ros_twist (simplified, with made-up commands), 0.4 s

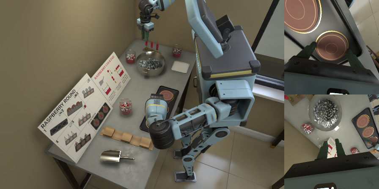R 420 -332 1187, 0 1 -100, -70 71 1, 24. L 332 122 877, 1 0 -100, -35 94 -1, 98. Base. Camera 376 900 1970, 3 -68 -74, -100 -6 1

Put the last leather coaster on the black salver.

right_twist: {linear: {x: 0.000, y: 0.000, z: 0.000}, angular: {x: 0.00, y: 0.00, z: 0.00}}
right_gripper: {position: 0.024}
left_twist: {linear: {x: 0.000, y: 0.000, z: 0.007}, angular: {x: 0.00, y: 0.00, z: 0.00}}
left_gripper: {position: 0.110}
cmd_vel: {linear: {x: 0.000, y: 0.000}, angular: {z: 0.000}}
